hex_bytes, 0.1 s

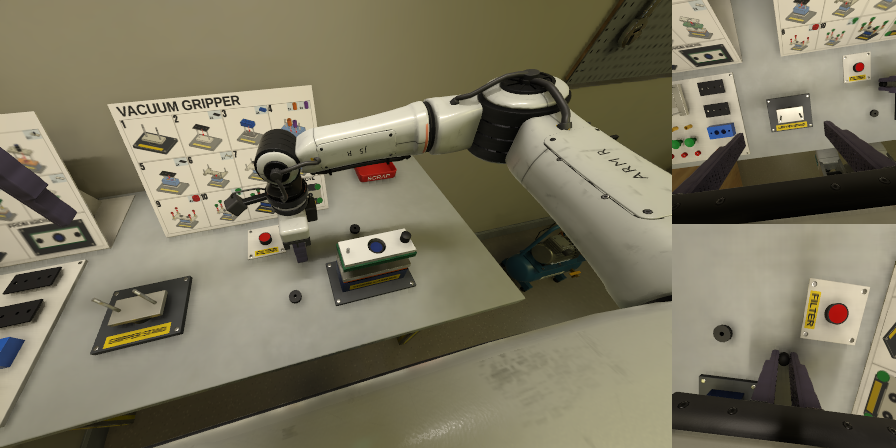R -81 448 277, 0 100 0, -23 0 97, 17. L -401 202 164, 0 100 0, 97 0 24, 128. Base. Head -14 51. Camera 1286, 0 78 63, 100 0 0

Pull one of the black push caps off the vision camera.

801800807800800800BC3800800800800800800000800800800800800
